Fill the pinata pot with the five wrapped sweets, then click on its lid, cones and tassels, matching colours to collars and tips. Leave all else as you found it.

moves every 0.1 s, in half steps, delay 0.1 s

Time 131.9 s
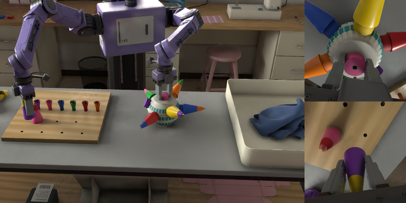C532 R379704563502600494554493416039e382623647 L514704586500600500414500448041e548645663

R638472541515524462500
R642478542515522460500
R642484542515522460500
R642488542515522460500
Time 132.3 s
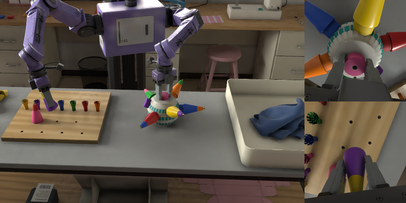C532 R401699570523597499541490409039e382619650 L514704586500600500414500448041e548645663

R644492542515524460500e490494513
R642494542513524459500
R642496542513524459500
R640500542513524459500
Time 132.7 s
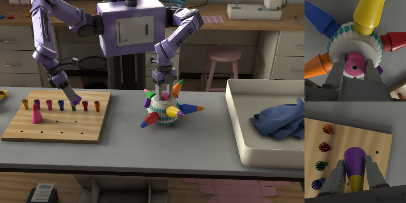C532 R425698577544590502526489404039e381618651 L514704586500600500414500448041e548645663

R642502542513524459500
R640504542515524460500
R638506539515522460500e485526488
R632510537513522461500
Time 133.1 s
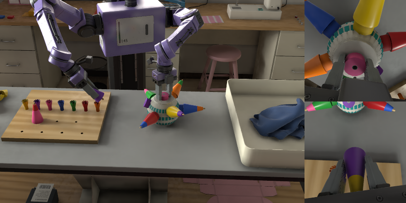C532 R448698584563577501511493401039e380619651 L514704586500600500414500448041e548645663

R625514532513522463500
R612516524510520467500
R593518516509516473500
R562514508506510483500
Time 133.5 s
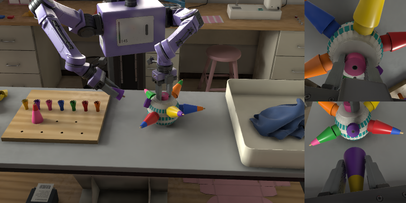C532 R468700589577563498499498400039e379625646 L514704586500600500414500448041e548645663

R532510502503506490500
hold
hold
hold
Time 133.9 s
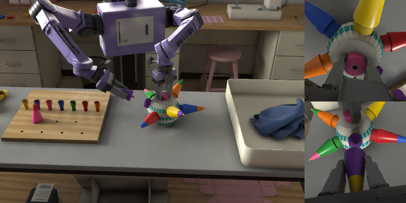C532 R473701590581559496495501400039e380627645 L514704586500600500414500448041e548645663

hold
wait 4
R523510493500498500500
R546520488
R562528488
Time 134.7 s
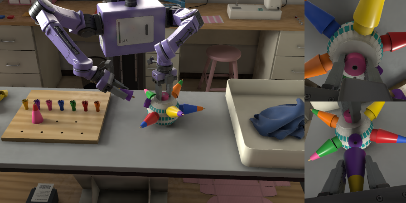C532 R475702589581559497496501400039e382628643 L514704586500600500414500448041e548645663

R564528492500498500500
R551524494
R537518497
R527514497
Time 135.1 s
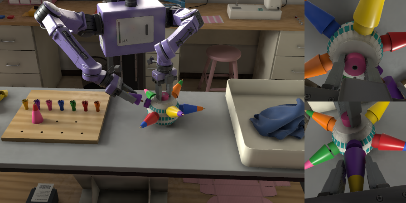C532 R485707588581559498497501400039e388631637 L514704586500600500414500449041e548645663

R524510499
R523510497
R520510499
R514508498
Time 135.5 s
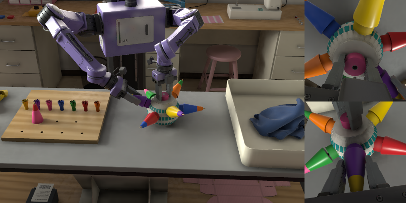C532 R489708588581559498497501400039e391632636 L514704586500600500414500448041e548645663

R514508498
R514508498
hold
R508506499
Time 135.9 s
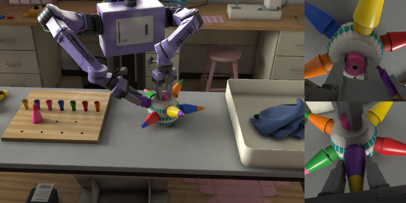C532 R489708588581559498497501400039e391632636 L514704586500600500414500448041e548645663

R502504498
hold
R502502498
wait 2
R500502498
R498500500
hold
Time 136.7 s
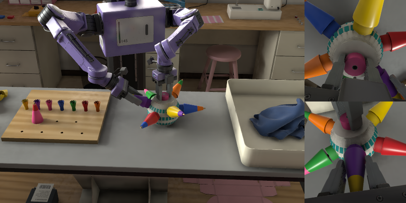C532 R489708588581559498497501400039e391632636 L514704586500600500414500448041e548645663

hold
hold
R498500500502500500516 L498510500502500500518
hold
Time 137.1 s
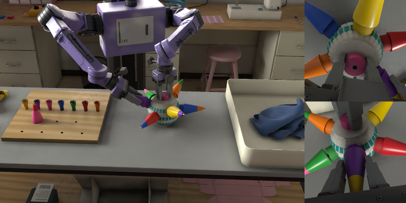C532 R489708588581559498497501400055e391632636 L514704586500600500414500448055e548645663

R498500498 L500506500500500500500
L500502500
R484490500500500502500 L500484500
R458470501498498504500 L500450500
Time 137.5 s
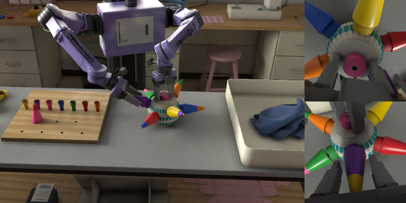C532 R488708588581559498497501400055e391631636 L514704586500600500414500448059e548645663

R425450501496494514500 L511418507
R397440501495490526500 L529404524
R379440499493486537500 L555410541
R370446496490484545500 L578424554
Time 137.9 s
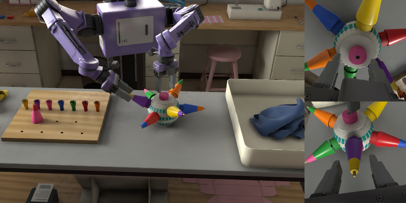C532 R473699587574568500501498400055e387621645 L518690589500600500414500448059e552637666

R360458493490484547500e501438559 L593436562
R352468490490482549500e502450553 L599446567
R346478489492482549500e503462543 L600452569
R344484489492482549500 L602456569
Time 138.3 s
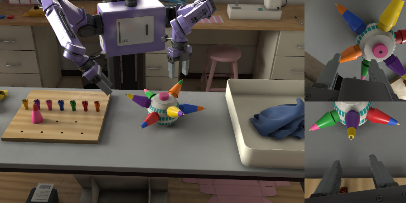C532 R450693586554584501512494401055e387612654 L533681600500600500414500448059e567630676

R344490489492482549500 L602464569
R344496489490482549500 L601472567
R342500488490482547500 L593478562
R342504488490484547500e504486517 L580480554
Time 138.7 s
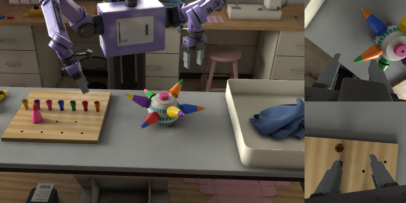C532 R424692584530596500523493403055e388608659 L550675610500600500414500448059e580627689

R340508486492484549500e502490512 L559484542
R340512486490482549500 L535490525
R344518487490482549500
R350524487490484547500
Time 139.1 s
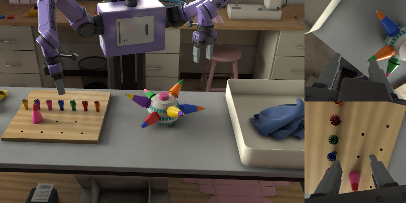C532 R399694582504600496534495406055e388607661 L557673616500600500414500448059e584626695

R371534488493486541500e507502491
R399548489494488533500e504510482
R433548492495490526500e504512480
R465534494e506508485 L500502500
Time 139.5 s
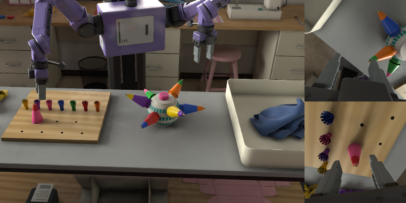C532 R380700580484598492541499409055e388608659 L557673616500600500414500448059e584626695

hold
R496504500
hold
hold
